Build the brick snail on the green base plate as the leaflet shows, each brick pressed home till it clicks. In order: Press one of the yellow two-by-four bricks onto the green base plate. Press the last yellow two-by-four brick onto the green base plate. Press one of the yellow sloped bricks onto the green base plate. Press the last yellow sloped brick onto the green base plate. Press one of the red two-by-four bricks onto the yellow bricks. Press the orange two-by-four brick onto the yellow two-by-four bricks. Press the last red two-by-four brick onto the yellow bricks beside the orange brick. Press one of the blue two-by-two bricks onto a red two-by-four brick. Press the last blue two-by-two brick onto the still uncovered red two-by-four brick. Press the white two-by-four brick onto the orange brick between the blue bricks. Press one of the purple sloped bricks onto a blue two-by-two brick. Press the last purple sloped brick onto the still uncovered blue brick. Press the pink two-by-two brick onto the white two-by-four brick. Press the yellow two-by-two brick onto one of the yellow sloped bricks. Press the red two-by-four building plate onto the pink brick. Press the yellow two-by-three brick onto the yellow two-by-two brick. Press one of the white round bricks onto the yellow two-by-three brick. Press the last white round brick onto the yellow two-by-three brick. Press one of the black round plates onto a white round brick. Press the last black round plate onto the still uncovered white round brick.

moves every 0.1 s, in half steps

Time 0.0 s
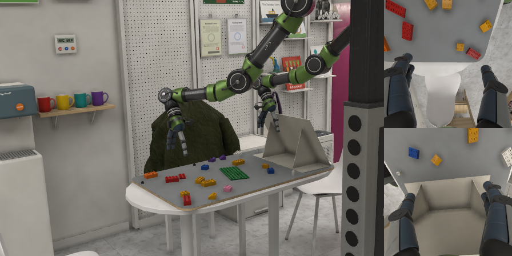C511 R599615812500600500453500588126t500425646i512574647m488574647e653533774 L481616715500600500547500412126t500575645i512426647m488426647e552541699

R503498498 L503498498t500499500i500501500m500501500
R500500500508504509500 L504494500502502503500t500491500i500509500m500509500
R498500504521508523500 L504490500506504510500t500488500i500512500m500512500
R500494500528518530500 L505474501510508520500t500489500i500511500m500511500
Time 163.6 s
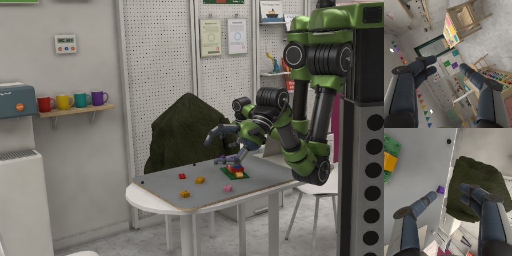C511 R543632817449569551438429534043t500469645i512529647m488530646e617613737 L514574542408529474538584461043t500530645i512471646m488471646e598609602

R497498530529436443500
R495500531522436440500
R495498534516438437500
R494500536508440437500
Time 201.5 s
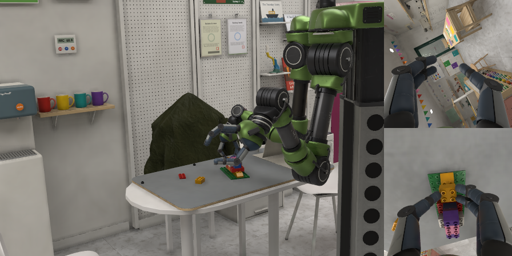C511 R544649794504600500597496522026t500479644i512522646m488522646e617613737 L514574542408529474538584461043t500530645i512471646m488471646e598609602

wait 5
R502498499
hold
hold
hold
R500504500501500502500
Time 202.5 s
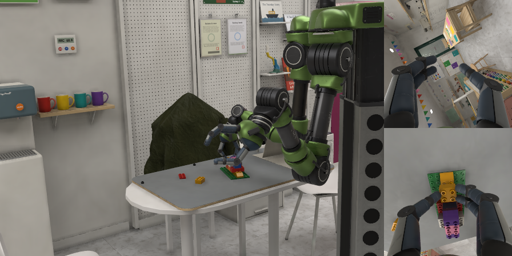C511 R544649794504600501597496522026t500479644i512522646m488522646e617613737 L514574543408529474538584461043t500530645i512471646m488471646e598609602

R501510502
R503514501504498502500
R503516501
R503514501
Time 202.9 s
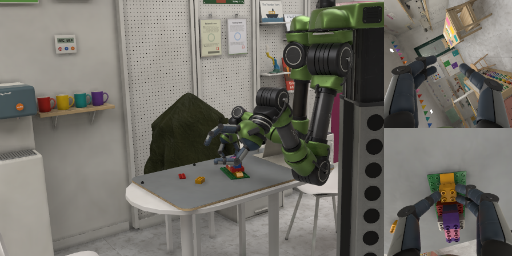C511 R544651794503600502597497523026t500479644i512522646m488522646e618613736 L514574543408529474538584461043t500530645i512471646m488471646e598609602

R503512501
R502514499
R502518499
R503522498
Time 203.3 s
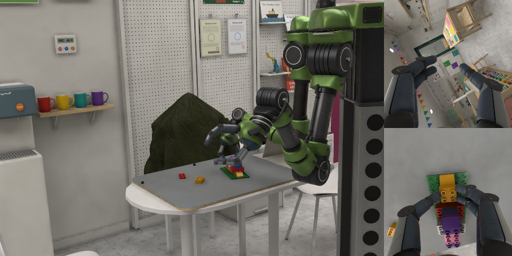C511 R544653794503600503597497523026t500479644i512522646m488522646e619613736 L514574542408529474538584461043t500530645i512471646m488471646e598609602

R503526498
hold
Rt500515495i500486496m500486496
R503508498
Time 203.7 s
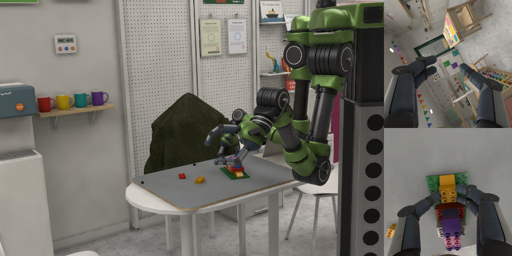C511 R544654794502600503597497523026t500479644i512522646m488522646e619613736 L514574542408529474538584461043t500530645i512471646m488471646e598609602

R503498501
R502498499
R502498499
hold
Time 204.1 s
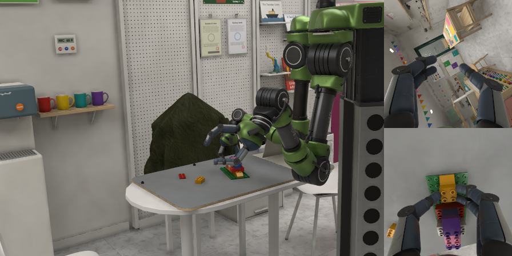C511 R544654794503600502597497523026t500479644i512522646m488522646e619613736 L514574543408529474538584461043t500530645i512471646m488471646e598609602

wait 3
Rt500508497i500493498m500493498
Rt500501500i500499500m500499500
Rt500498500i500501500m500501500
Rt500497500i500503500m500503500
Rt500497500i500504500m500504500
Rt500497500
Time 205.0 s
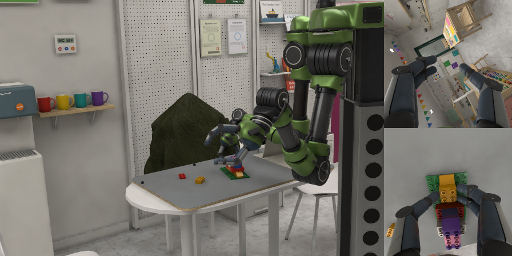C511 R544654794503600502597497523033t500475644i512525647m488525646e619613736 L514574542408529474538584461043t500530645i512471646m488471646e598609602

Ri500503500m500503500
Rt500497501i500502500
R503492501m500502500
R500482500t500497501i500501500
R500470500
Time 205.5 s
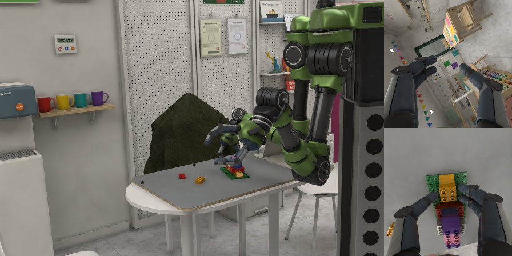C511 R544653794503600502597497523039t500472645i512528647m488528646e619613736 L514574543408529474538584461043t500530645i512471646m488471646e598609602

R500466500
R501470502
R501480502
hold
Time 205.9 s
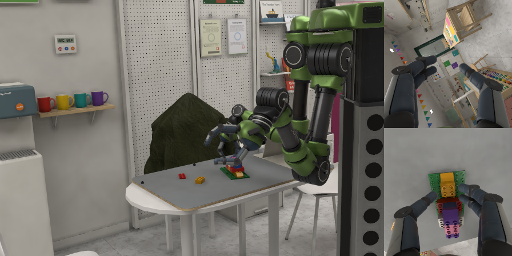C511 R544648794503600502597497523041t500471645i512528647m488528646e618613736 L514574542408529474538584461043t500530645i512471646m488471646e598609602

hold
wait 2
Rt500497501i500503501m500502501
Rt500487503i500514503m500513503
Rt500474504i500525503m500527504
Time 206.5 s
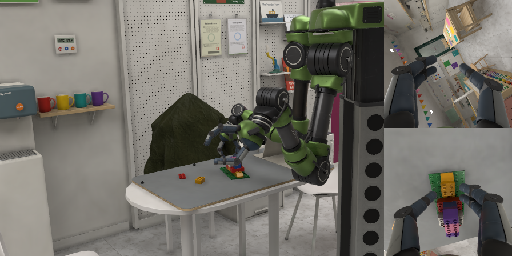C511 R544648794503600502597497523047t500467647i512532648m488531648e618613737 L514574543408529474538584461043t500530645i512471646m488471646e598609602

Rt500461500i500538500m500539500
Ri500534497
Rt500478496m500521496
hold
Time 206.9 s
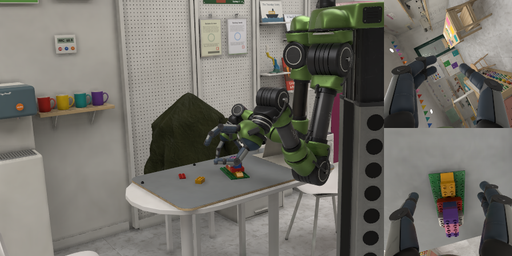C511 R544648794503600502597497523123t500429647i512571648m488569648e618613737 L514574543408529474538584461043t500530645i512471646m488471646e598609602

hold
hold
R493470497t500508500i500492500m500492500
R481442493t500512500i500488500m500489500
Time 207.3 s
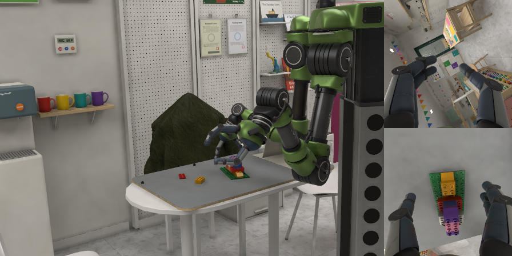C511 R544646794503600502597497523123t500429646i512569647m488569647e617613737 L514574543408529474538584461043t500530645i512471646m488471646e598609602

R452422482500502500500i500489500m500489500
R422424472498504501500t500510499i500490499m500490499
R395436461t500510499i500489499m500490499
R380454456499504503500t500511500i500489500m500489500
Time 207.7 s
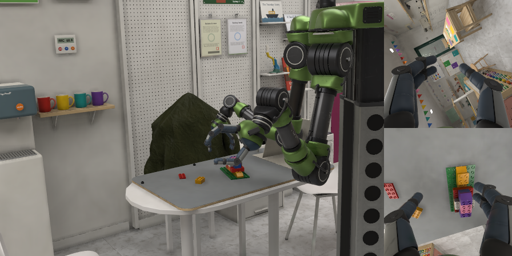C511 R531634789503600502598497522095t500443645i512555646m488555647e610612742 L514574543408529474538584461043t500530645i512471646m488471646e598609602

R371472452499506503500t500512500i500488500m500488500
R368484451498506504500t500512498i500487496m500488497
R368496451498506504500t500512494i500488492m500488493
R369508450t500512488i500487485m500487486
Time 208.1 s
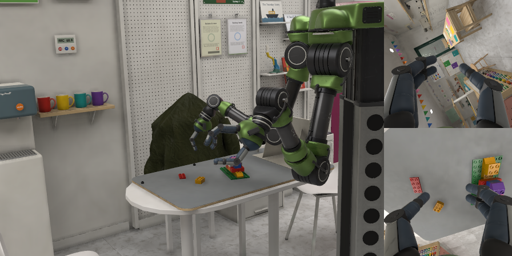C511 R509632782502600501598498518065t500458642i512539641m488540642e597609746 L514574543408529474538584461043t500530645i512471646m488471646e598609602

R372524451499504503500t500513486i500489488m500488487
R376540453499506503500t500511490i500489492m500490491
R391566459498506504500t500510494i500497497m500495496
R409588466t500503498i500497499
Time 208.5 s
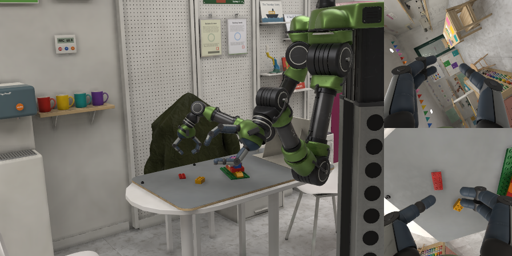C511 R489640774502600500599498515040t500471630i512528631m488528631e585605747 L514574542408529474538584461043t500530645i512471646m488471646e598609602

R440598478499504503500t500504499i500497499m500496499
R465594488500504504500t500503499m500497499
R485566495t500502500i500497500m500497500
Rt500504498i500497499m500498499
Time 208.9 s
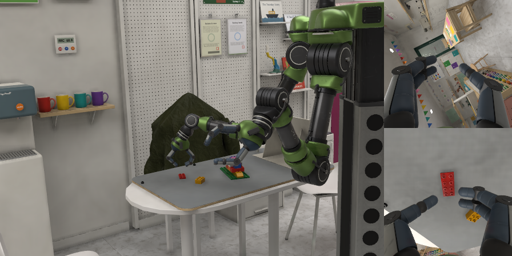C511 R482653772500600500599500514035t500474629i512525630m488525630e581603747 L514574543408529474538584461043t500530645i512471646m488471646e598609602

R503514501t500500501i500499500m500499500
hold
Rt500499501
hold
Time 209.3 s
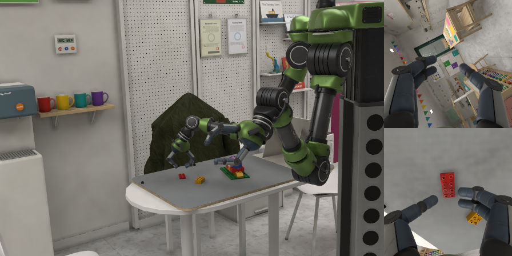C511 R482654772500600500599500514034t500474630i512525630m488525630e582603746 L514574542408529474538584461043t500530645i512471646m488471646e599609602

R501506502
R502522503
R504536502499502498500
R504544502
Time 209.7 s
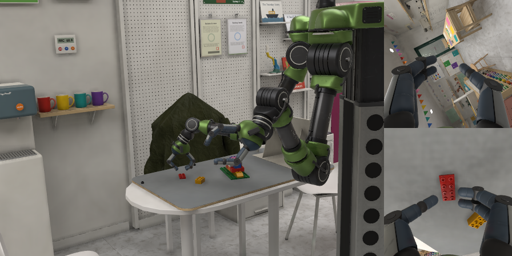C511 R482658772500600500599500513034t500474630i512525630m488525630e582603746 L514574542408529474538584461043t500530645i512471646m488471646e598609602

R504542502
R504536502
R503524501
R503514501
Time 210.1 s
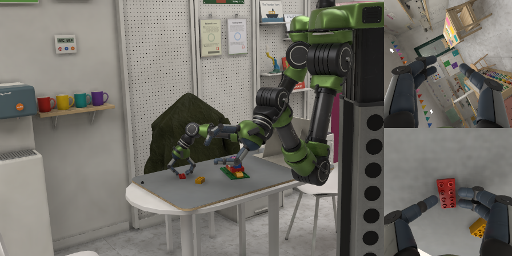C511 R483664772501600500599499513034t500474630i512525630m488525630e582603747 L514574543408529474538584461043t500530645i512471646m488471646e598609602

hold
hold
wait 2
Rt500505500i500495501m500496501
hold
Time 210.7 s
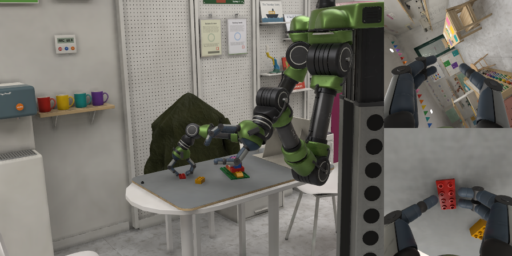C511 R483665772501600500599499513032t500475630i512524630m488524630e582603747 L514574542408529474538584461043t500530645i512471646m488471646e598609602

Rt500505500i500495500m500495500
Rt500505500i500495500m500495500
Rt500505500i500494500m500495500
Rt500505500m500495500
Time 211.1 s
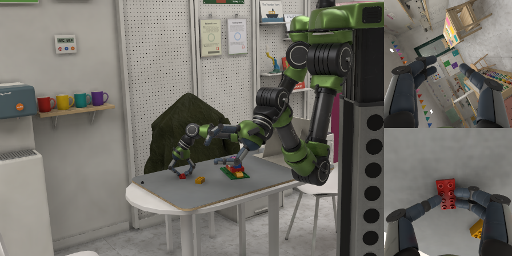C511 R483665772501600500599500513019t500481630i512518631m488518631e582603747 L514574542408529474538584461043t500530645i512471646m488471646e598609602

Rt500505500i500495500m500495500
Rt500500499i500499499m500498500
Rt500502498i500498498m500499499
Rt500503498i500497498m500498499
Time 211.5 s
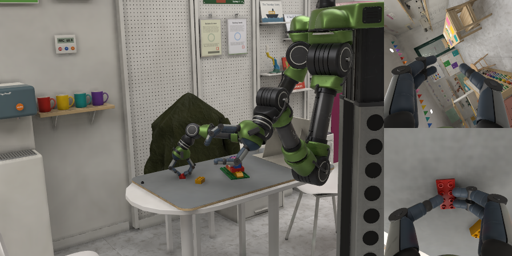C511 R483664772501600500599500513015t500483629i512516631m488515631e582603747 L514574542408529474538584461043t500530645i512471646m488471646e598609602

Rm500498499
hold
hold
Rm500499499
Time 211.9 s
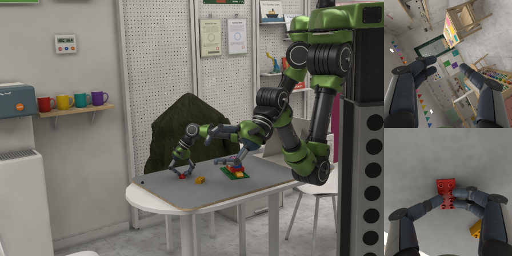C511 R483664772500600500599500513015t500484629i512516631m488515631e582603747 L514574542408529474538584461043t500530645i512471646m488471646e598609602

R502494499t500502499
R503488501
R503470501
R505446501
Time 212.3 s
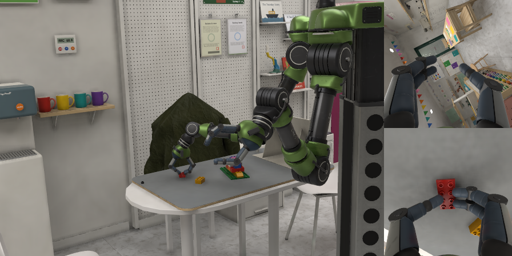C511 R483662772500600500599500513015t500484629i512516631m488515630e582603747 L514574543408529474538584461043t500530645i512471646m488471646e598609602

R517420501500498500500
R533398501
R558392503500496500500
R584400503500496500500t500503499
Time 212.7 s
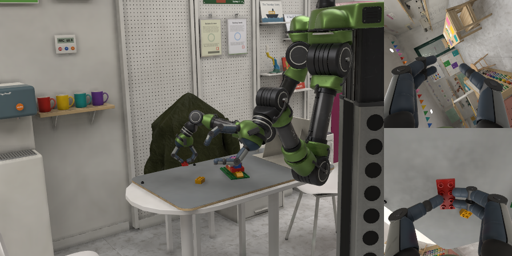C511 R488646772500600500599500514015t500484629i512516631m488515630e585605746 L514574542408529474538584461043t500530645i512471646m488471646e598609602

R605418504500494500500t500503498
R622438505t500504498m500498499
R631458505499494498500
R639476505499494498500
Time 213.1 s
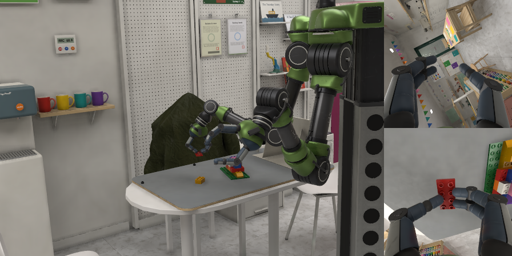C511 R508636773499600500599501517015t500484629i512516631m488515630e598610743 L514574542408529474538584461043t500530645i512471646m488471646e598609602

R641490506499494498500
R643498505
R643502505500494500500
R643506505
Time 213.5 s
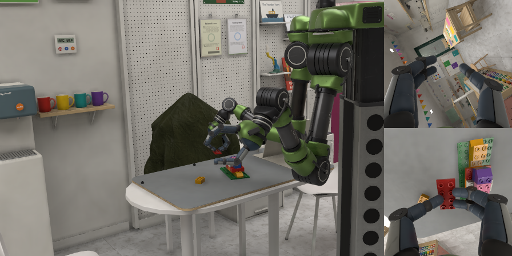C511 R530636774499600500598501520015t500484629i512516631m488515630e614613737 L514574542408529474538584461043t500530645i512471646m488471646e598609602

R631514505500494500500
R614522503
R584522503499496498500
Rt500503499m500499500
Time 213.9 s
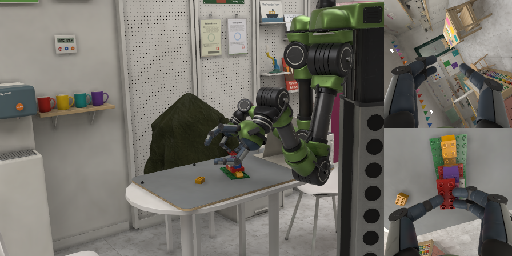C511 R548638775498600500597502522015t500484629i512516631m488515630e628613728 L514574542408529474538584461043t500530645i512471646m488471646e598609602

hold
R507502500
hold
hold
hold
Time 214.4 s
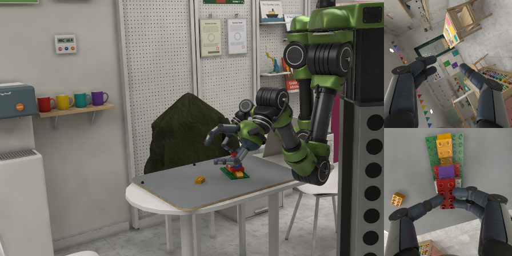C511 R549639774499600500597501523015t500484629i512516631m488515631e629613726 L514574542408529474538584461043t500530645i512471646m488471646e598609602

hold
R504506502503496501500
R505512501504492502500
R505516501
R505516501
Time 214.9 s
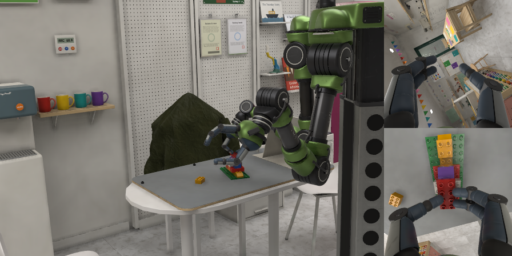C511 R550641775498600501597501526015t500484629i512516631m488515631e630613725 L514574542408529474538584461043t500530645i512471646m488471646e598609602

R503514501
R503514501
R500514500
R503518501
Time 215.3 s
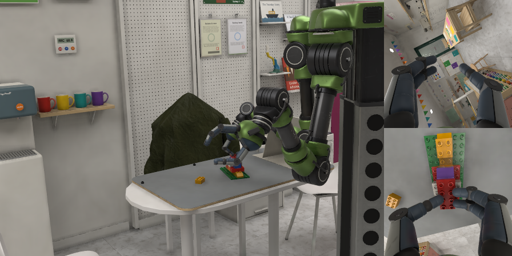C511 R550643775498600501597502526015t500484629i512516631m488515631e630612725 L514574542408529474538584461043t500530645i512471646m488471646e598609602

R503520501
R504526500
R504530500
R504534500t500504498
